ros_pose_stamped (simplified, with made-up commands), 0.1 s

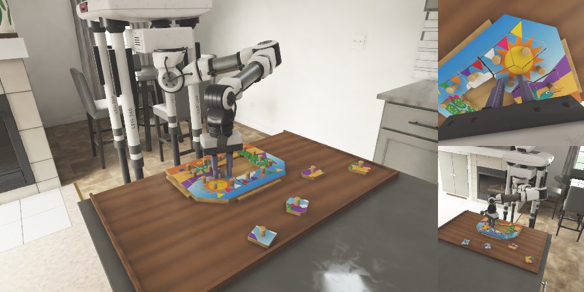R 654 -67 955, 0 0 -100, -33 -94 0, 29. Base. Camera 1248 -471 1358, -76 51 -40, 57 82 -4
pose: {position: {x: 0.6535, y: -0.0672, z: 0.9546}, orientation: {x: -0.986, y: 0.169, z: -0.001, w: 0.001}}
gripper: {position: 0.0295}
base: {forward: 0.0000, left: 0.0000, turn_left: 0.000}

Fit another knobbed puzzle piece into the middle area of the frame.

pose: {position: {x: 0.6535, y: -0.0671, z: 0.9576}, orientation: {x: -0.986, y: 0.169, z: -0.001, w: 0.001}}
base: {forward: 0.0000, left: 0.0001, turn_left: 0.000}
